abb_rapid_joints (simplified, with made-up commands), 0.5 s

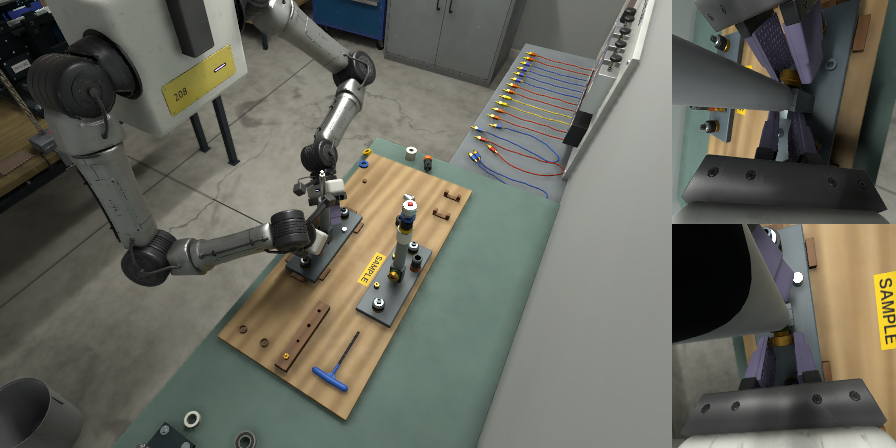R joints 10 14 -30 108 45 -89 -50, 393 -41 64, -1 55 -84, 100 -1 -1, 25. L joints 36 38 -85 117 3 -47 -5, 392 32 64, 53 -54 -66, -78 0 -63, 15. Torso joints 469. Base. Camera 754 -534 865, -33 54 -77, 86 51 -1
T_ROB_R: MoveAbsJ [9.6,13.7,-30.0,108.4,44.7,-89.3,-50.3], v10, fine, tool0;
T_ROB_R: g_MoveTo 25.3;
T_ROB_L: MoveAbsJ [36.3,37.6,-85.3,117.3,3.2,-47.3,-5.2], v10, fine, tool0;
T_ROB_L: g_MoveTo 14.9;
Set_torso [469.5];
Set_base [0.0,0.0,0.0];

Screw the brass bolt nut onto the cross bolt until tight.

T_ROB_R: MoveAbsJ [19.2,12.7,-32.0,92.2,66.6,-102.6,-37.9], v150, fine, tool0;
T_ROB_R: g_MoveTo 17.1;
T_ROB_L: MoveAbsJ [36.1,37.7,-85.3,117.3,2.2,-46.9,-5.5], v10, fine, tool0;
T_ROB_L: g_MoveTo 8.4;
Set_base [-0.1,0.1,0.0];
